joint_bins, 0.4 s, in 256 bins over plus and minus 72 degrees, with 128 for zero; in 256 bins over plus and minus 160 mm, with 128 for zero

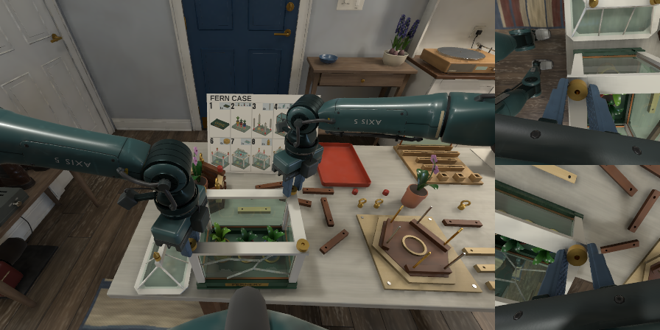R joints 94 26 -108 86 -85 75 -156, 502 -114 206, -1 0 -100, 57 -82 0, 27. L joints 100 35 -113 121 -91 72 159, 352 116 206, -2 2 -100, 97 -26 -2, 25. Torso joints 500. Base. Head 0 42. Camera 113 0 635, 74 0 -67, 0 -100 0

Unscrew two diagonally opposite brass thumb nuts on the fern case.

129 128 127 128 129 128 212 89 128 128 127 128 128 128 45 90 128 128 128 128 128 128
